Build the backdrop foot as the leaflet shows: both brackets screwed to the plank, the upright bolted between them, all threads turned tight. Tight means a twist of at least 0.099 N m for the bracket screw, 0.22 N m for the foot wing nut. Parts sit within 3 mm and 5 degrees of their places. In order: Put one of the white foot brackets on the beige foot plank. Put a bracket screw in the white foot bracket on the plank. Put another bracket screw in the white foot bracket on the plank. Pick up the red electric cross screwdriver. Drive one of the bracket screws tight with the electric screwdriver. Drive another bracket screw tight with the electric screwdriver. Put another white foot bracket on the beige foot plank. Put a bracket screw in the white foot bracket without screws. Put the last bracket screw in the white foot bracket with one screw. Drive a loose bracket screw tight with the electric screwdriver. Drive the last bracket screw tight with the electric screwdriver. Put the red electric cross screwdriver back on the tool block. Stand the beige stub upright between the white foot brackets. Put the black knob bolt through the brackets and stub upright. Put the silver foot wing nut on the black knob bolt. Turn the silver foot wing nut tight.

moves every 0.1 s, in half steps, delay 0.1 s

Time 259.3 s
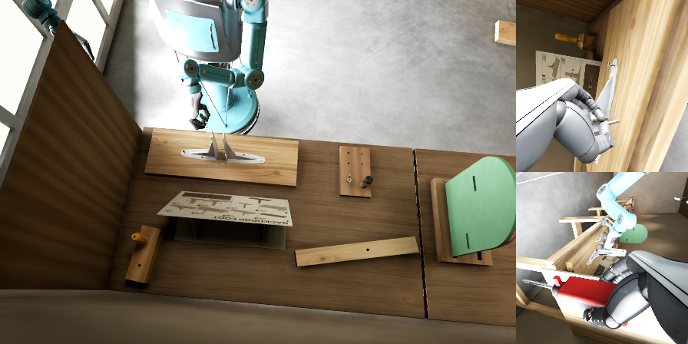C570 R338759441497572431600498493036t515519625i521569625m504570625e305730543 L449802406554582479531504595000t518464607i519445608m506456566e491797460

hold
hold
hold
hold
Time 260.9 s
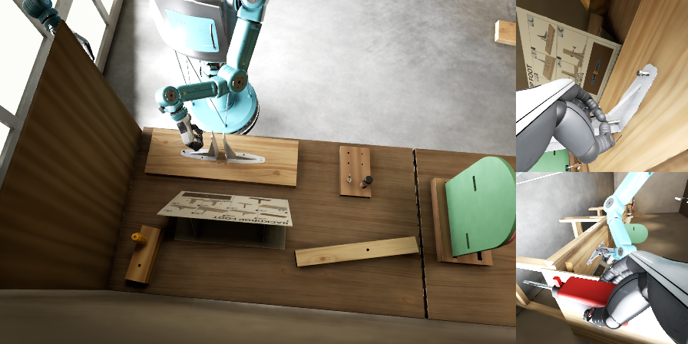C570 R339759441496572431600499493036t515519625i521569625m504570625e305730543 L447800385557582508490497599000t518464607i519445608m506455564e473781445

L493498456503476500500e465434468
L496506465503482500500e470444479
L498514476501488501500e476462487
L500520489e491484494
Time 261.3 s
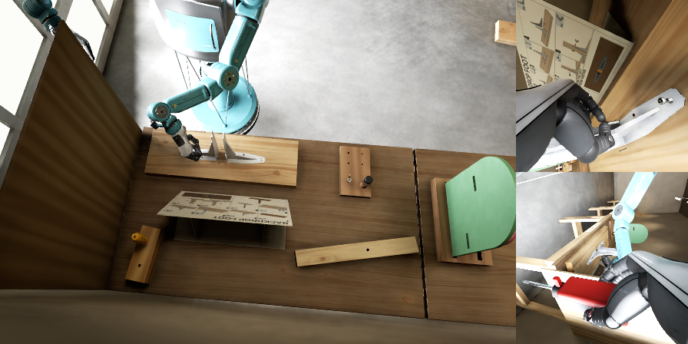C570 R339759441496572431600499493036t515519625i521569625m504570625e305730543 L445801376555581521472494596000t518464607i519445608m506455563e465766438

L500522497499498501500t501494497e501498499
L501522501t501496498i501504498e503504500
L501522501i501503498m500500501e503504500
L501514501t500497498m500500502e503504500
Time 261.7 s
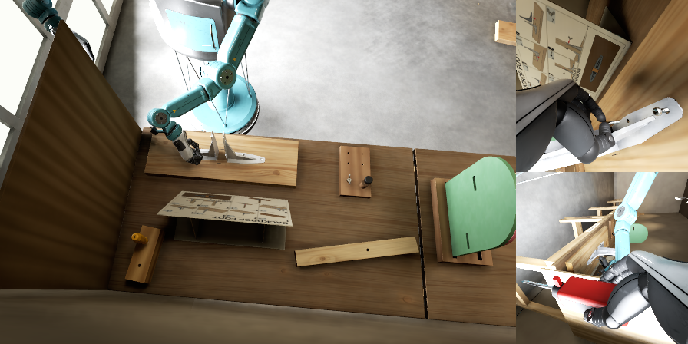C570 R339759441496572431600499493036t515519625i521569625m504570625e305730543 L445805375554581522470494595000t518464607i519445608m506455563e465765438

Le501502499
L500500500m500500502
hold
hold
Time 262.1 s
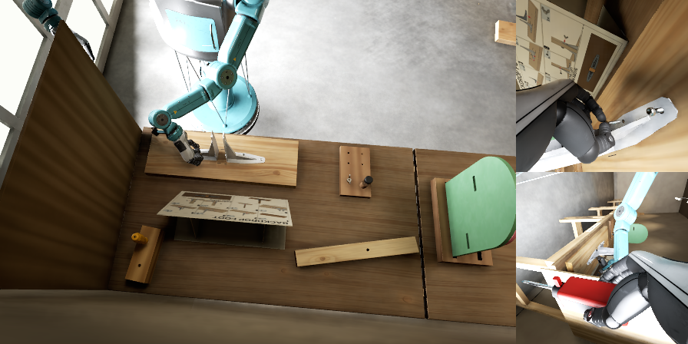C570 R339759441496572431600498493036t515519625i521569625m504570625e305730543 L445807375554581522470494595000t518464606i519445608m506455565e465766438

L499504501
L497508503
L499508501
L500504500e503496494
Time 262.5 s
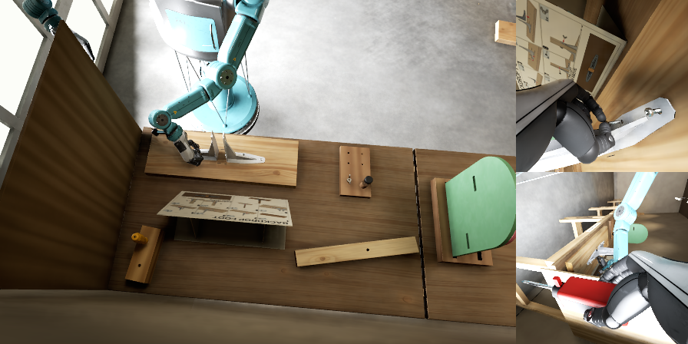C570 R339759441496572431600498493036t515519625i521569625m504570625e305730543 L445808376554581522470494595000t518464606i519445608m506455565e465766438

L500502500e504494493
Le501498496
hold
hold
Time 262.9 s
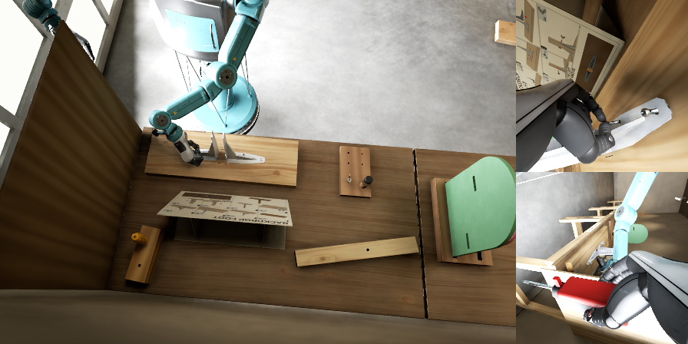C570 R339759441496572431600499493036t515519625i521569625m504570625e305730543 L445808376554581522470494595000t518464606i519445608m506455565e466765438

hold
hold
hold
L503500500
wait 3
